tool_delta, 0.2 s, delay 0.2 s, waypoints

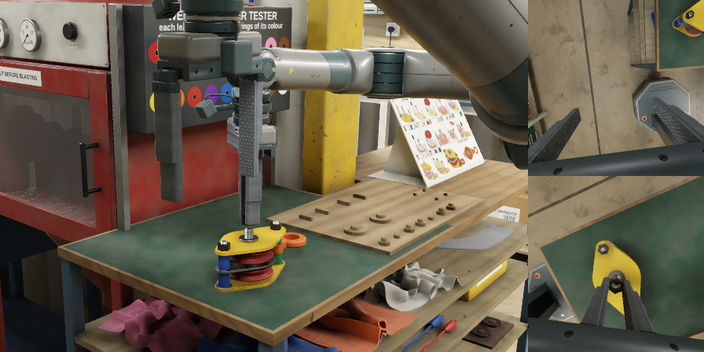R -20 354 1102, 0 100 0, -34 0 94, 23. L -57 192 738, 0 100 0, 58 0 81, 128. Base. Camera 474, 0 25 97, 100 -2 0

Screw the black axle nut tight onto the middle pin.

R499502510500501479491 L500500500500500500500 B500500500
